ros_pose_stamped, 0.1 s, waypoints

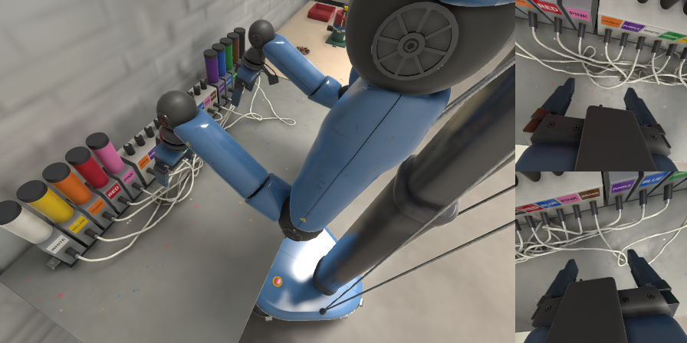R 471 -173 991, 27 1 -96, 4 -100 0, 94. L 457 204 990, 28 1 -96, 4 -100 0, 94. Base. Camera 99 460 1507, 25 -55 -80, -88 -47 5
right_pose: {position: {x: 0.4714, y: -0.1734, z: 0.9906}, orientation: {x: -0.990, y: -0.018, z: -0.137, w: 0.002}}
right_gripper: {position: 0.0939}
left_pose: {position: {x: 0.4567, y: 0.2036, z: 0.9898}, orientation: {x: -0.990, y: -0.020, z: -0.139, w: 0.005}}
left_gripper: {position: 0.0939}
base: {forward: 0.0000, left: 0.0000, turn_left: 0.000}

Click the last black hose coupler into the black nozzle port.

finished: true
